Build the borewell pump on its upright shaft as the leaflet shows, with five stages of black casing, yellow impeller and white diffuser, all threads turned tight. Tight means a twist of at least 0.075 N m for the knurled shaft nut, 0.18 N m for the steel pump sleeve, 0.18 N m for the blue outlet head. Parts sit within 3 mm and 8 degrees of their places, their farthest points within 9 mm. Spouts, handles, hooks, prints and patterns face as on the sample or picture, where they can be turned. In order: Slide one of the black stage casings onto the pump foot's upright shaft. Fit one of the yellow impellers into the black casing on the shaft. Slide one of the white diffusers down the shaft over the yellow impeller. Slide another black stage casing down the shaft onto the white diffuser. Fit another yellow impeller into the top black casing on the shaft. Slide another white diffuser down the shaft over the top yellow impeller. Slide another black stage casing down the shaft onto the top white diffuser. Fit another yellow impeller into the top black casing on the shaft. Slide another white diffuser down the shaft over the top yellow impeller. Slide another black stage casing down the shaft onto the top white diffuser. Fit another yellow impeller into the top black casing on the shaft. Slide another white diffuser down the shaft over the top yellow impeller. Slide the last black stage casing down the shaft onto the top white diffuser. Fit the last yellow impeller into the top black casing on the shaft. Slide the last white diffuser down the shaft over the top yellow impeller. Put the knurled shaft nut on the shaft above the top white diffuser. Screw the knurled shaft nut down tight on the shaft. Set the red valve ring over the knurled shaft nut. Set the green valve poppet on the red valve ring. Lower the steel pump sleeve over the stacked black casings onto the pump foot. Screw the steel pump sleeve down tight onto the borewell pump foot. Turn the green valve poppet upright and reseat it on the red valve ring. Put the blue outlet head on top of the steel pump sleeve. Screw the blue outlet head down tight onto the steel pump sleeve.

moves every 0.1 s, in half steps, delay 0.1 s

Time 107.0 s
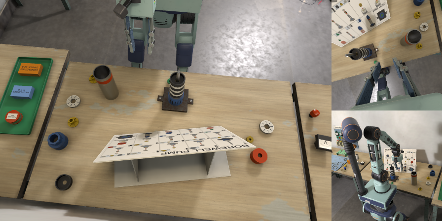C566 R481638372499599484401501514045e499510446

R460502532506504502500
R443516528506504502500
R427536522507504501500
R418554508506504499500
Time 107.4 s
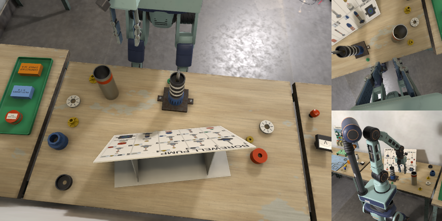C566 R469640379498599489401500517045e497510442

R417566496506504499500
R420572490507504501500
R421574486507504501500
R423572483504504501500
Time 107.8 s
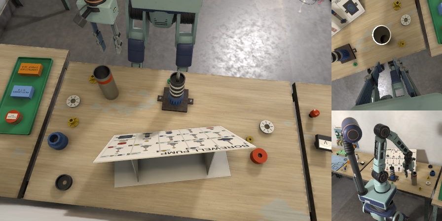C566 R452655378500600494402501520045e482515421

R424572482504504501500
R426572483506504499500
R435564485504504501500
R448550488503502503500
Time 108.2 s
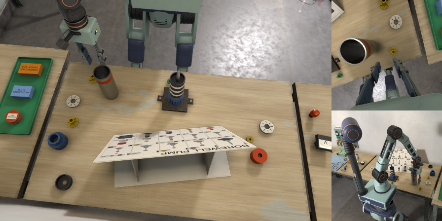C566 R436671375501600499403501523045e466526405

R468532492502502501500
R487512497
R498502499
hold
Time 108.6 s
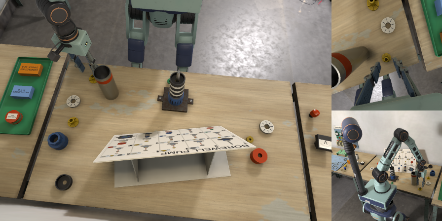C566 R430676374501600500403501524045e462530402

hold
hold
hold
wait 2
R500506500502516501486
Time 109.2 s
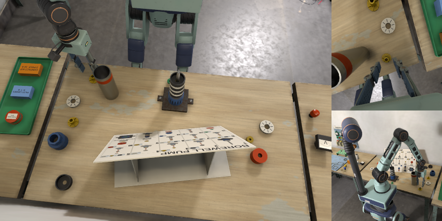C566 R430676373500600500403500524045e463530402

R500514500502532501500
R501520498500538500500
R500524497500538500500
R501522498500538500500
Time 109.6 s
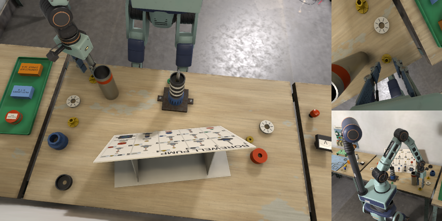C566 R430680373500600500412500548042e463533398

R501518498500536500500
R500522500500532500500
R498528499499528502500
R500522500500516500500
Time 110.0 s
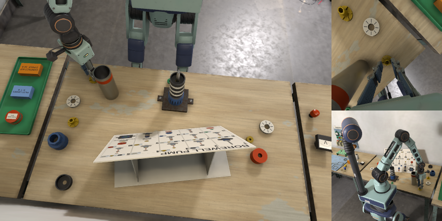C566 R430686373500600500427500568031e462536394

hold
R500502500
R500500500499500502483
R500500500
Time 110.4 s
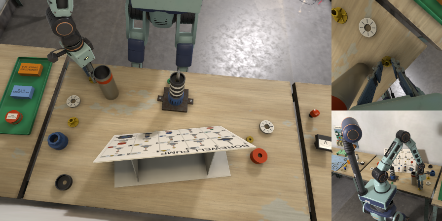C566 R430687373500600500429500570029e461537394

R499500502500500500500
hold
hold
hold
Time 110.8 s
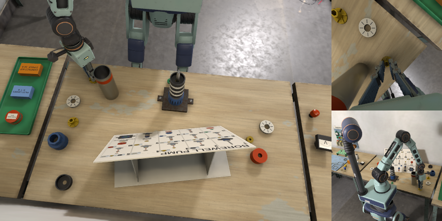C566 R430687373500600500429500570016e461537394

R500476500500496500496
R500446500500492500500
R503416500500488500500
R503398500500486500500
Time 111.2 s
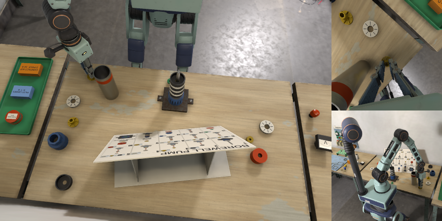C566 R430676373500600500425500566016e467530399

R500386500501484498500
R502388501501484498500
R507388498501484498500
R517392496501484498500
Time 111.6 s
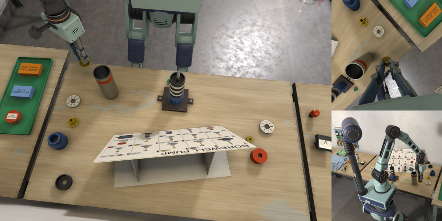C566 R431652373500600499418500557016e478519413

R533396488501484498500
R555408483501484498500
R579434477502484501500
R597458471500484500500
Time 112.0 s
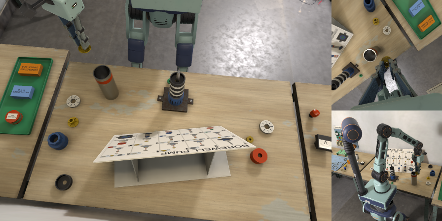C566 R442632370499600500411500546016e488513426

R606478469501484498500
R609492468501484498500
R608500470501484498500
R609500468500484497500
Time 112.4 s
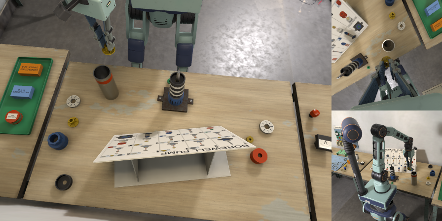C566 R465630363499600500406499535016e494511431

R606500469500486497500
R609502468500484497500
R609502468498484499500
R609502468498484499500
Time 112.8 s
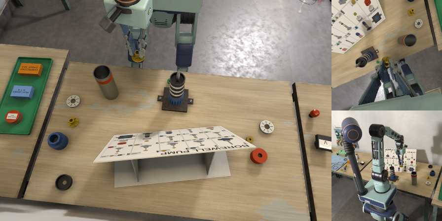C566 R489630357499600500403499524016e497511430

R606504469500484497500
R604506469500486497500
R584508474498488499500
R564508483500490500500
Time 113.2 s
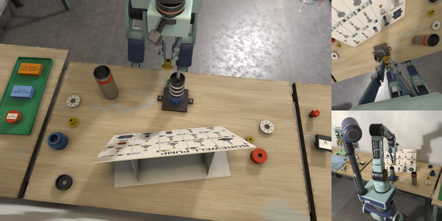C566 R511631350499600500401499513016e501513423

R532504490
R510502498
hold
R497500500498498499500
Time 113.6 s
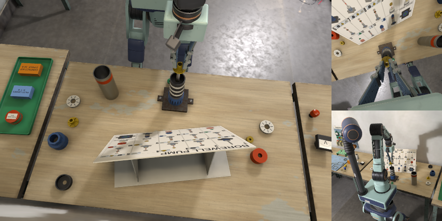C566 R515632349500600500401500511016e502513422

R498500499
R500500500500500500500
hold
hold
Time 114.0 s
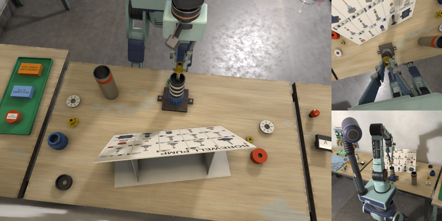C566 R515632349500600500401500511016e502513422

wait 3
R498502499
R497508497
R497516497
R500524500
R500530500
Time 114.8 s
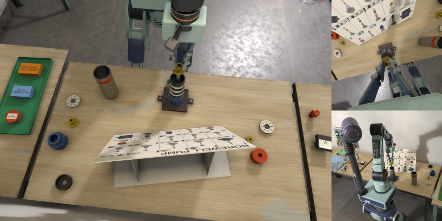C566 R514634349500600500401500511016e502514420

R500534500
R500544500
R500556500
R500550500
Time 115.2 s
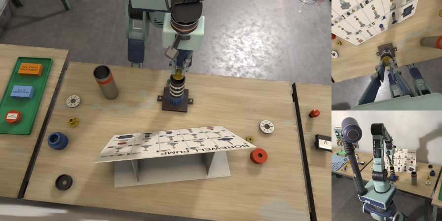C566 R515643349500600500401500511016e502516413

R500532500
R500514500
R500504500
hold
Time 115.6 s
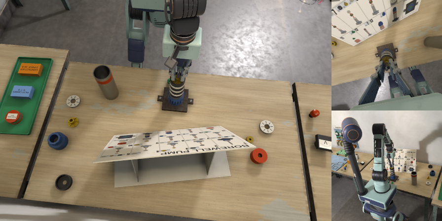C566 R515649349500600500401500511016e503517411

hold
R500500500500500500516
hold
R500498500
hold
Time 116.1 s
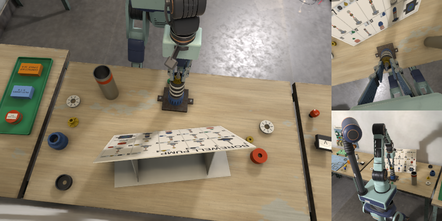C566 R515649349500600500401500511033e503517411

hold
hold
R499480494
R499460486500500500540
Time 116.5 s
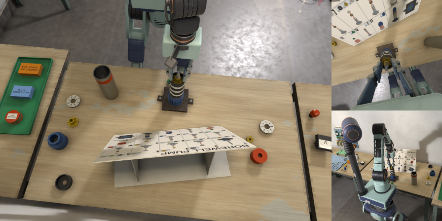C566 R515647349500600500401500511032e503517412

R499456463500500500540
R503466443500500500540
R529488441502500501531
R558512452
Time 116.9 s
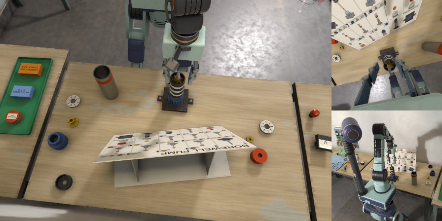C566 R517640338500600500401500511070e503518408

R582530467
R594538474
R595542480
R595542480
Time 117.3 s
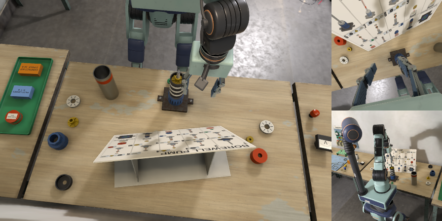C566 R536648332499600501401499511074e511525398

R595542483
R598542482
R596542481
R593542481
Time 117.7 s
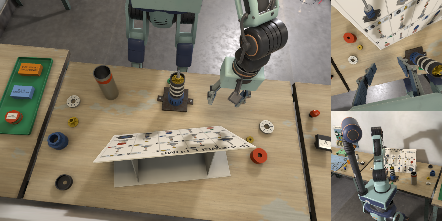C566 R557657328499600501401499511074e523534389

R596544481
R596542481
R596542481
R596542481
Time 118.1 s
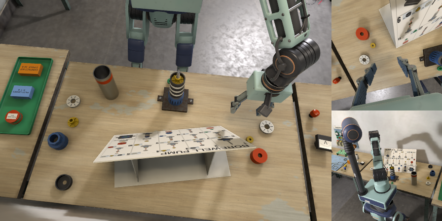C566 R578666324499600501401499511074e535547383

R596544481
R591540482
R574532486
R555524491
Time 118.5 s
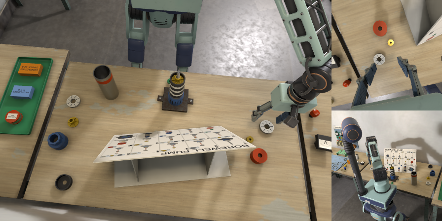C566 R597675321499600501401499511074e547563379

R528512495
hold
R498500499498500499500
hold
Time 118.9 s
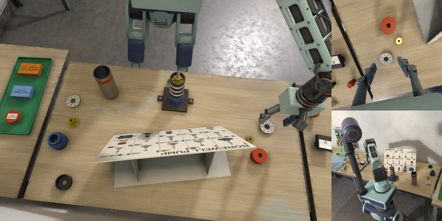C566 R601676320500600500401500511074e549567379

hold
hold
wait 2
R503518500500512500491
R504536501500524500500
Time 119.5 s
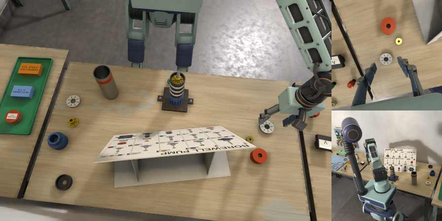C566 R601677320500600500401500512074e549567379

R504544501500528500500
R503542503500528500500
R502540501498522499500
R500536500498516499500
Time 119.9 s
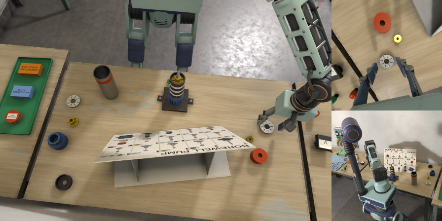C566 R601686320500600500405500532066e552573378

R500520500500508500500
hold
R500500500
R500500500500500500479
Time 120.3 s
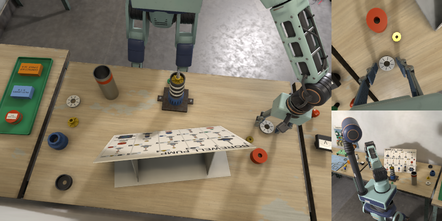C566 R601690321500600500407500537066e553575378

hold
hold
hold
hold
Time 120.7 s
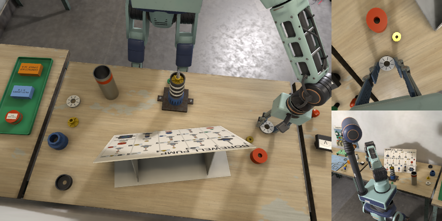C566 R601690321500600500407500537047e553575378

hold
R500500500500500500496
hold
hold
hold
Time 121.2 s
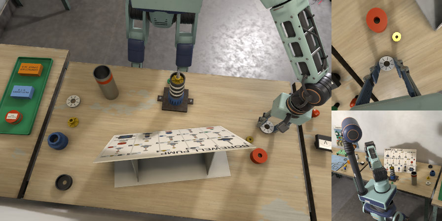C566 R601690321500600500407500537047e553575378

hold
R493476502
R482450506500498500500
R457432514500496500500
R432428522500496500500
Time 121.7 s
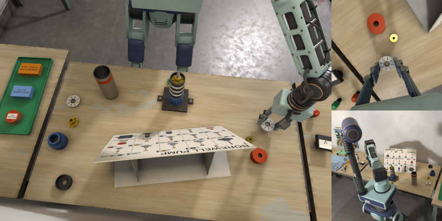C566 R597681322500600500407500536047e549564380

R419430526500494500500
R410434530502494501500
R411440533503496503500
R412440531503496503500
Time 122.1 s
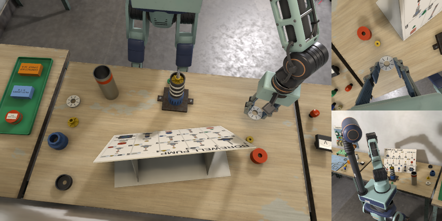C566 R578666328501600499405501532047e536544386

R412438531502496501500
R410438530502494501500
R408438530502494501500
R409438531502496501500
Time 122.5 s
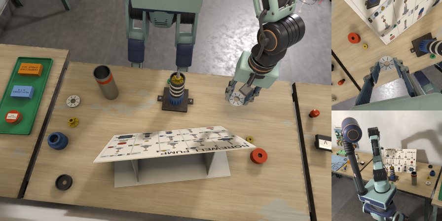C566 R558653335501600499404501528047e523529396

R412440531503496503500
R410438530503494503500
R409440528502494501500
R406444532502496501500
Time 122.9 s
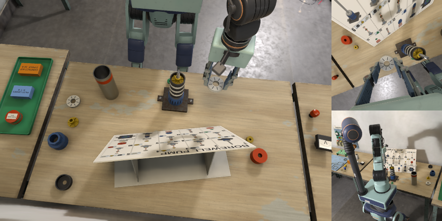C566 R539640341500600499403501524047e512519409

R402456533502496501500
R404472532502496501500
R419492526502496501500
R442508520502496501500
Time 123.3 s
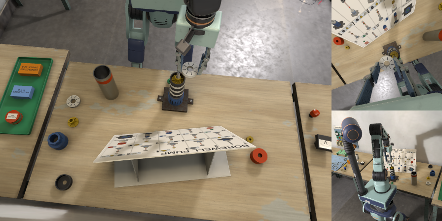C566 R519633348501600499402501522047e504514420

R471510510
R490504502
hold
hold
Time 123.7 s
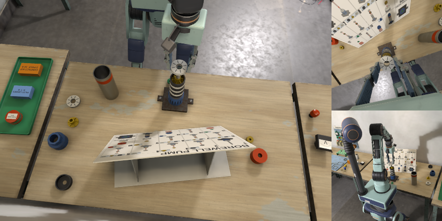C566 R515634349500600500402500520047e503514420

R500500500
hold
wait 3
R500522500
R500544500
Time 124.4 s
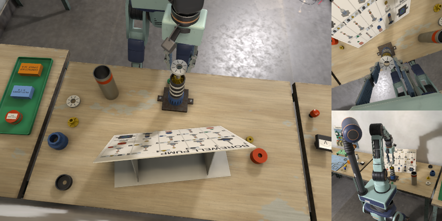C566 R515636349500600500402500520047e503514419

R500554500
R500548500498502499500
R500536500498516499500
R498522499500532500500
